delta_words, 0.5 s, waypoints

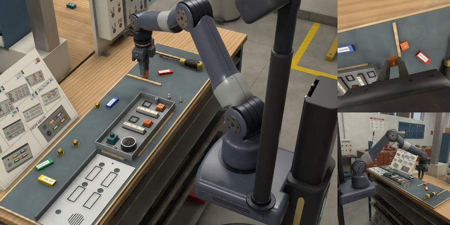R -114 1208 1709, 0 100 0, 38 0 92, 23. Base. Camera 1293, -1 64 77, 100 2 0

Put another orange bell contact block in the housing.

R right 10 down 7 near 114 cw 5 close 23
